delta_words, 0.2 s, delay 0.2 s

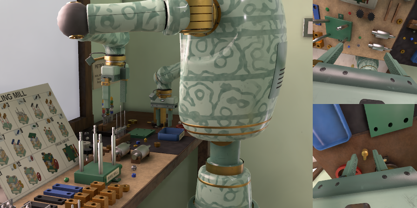R 37 456 1936, 1 100 0, -93 1 38, 42. L -134 270 1459, -1 100 -1, 35 1 93, 110. Base. Camera 491, 0 19 98, 100 -1 0

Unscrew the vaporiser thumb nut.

R left 5 up 87 away 24 cw 1 L right 0 B500500500
